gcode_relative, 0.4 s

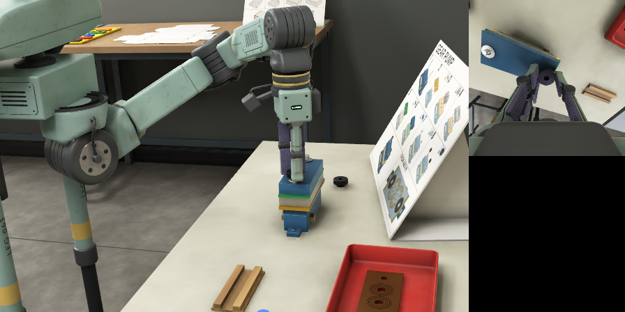R 649 6 980, 0 -1 -100, 40 -92 1, 28. Base. Camera 920 -1076 1406, -31 89 -34, 95 31 -7

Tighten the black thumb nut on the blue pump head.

G91 G1 X-0.3 Y-0.2 Z-0.3 A-0.1 B0.0 C-5.5 S20.1
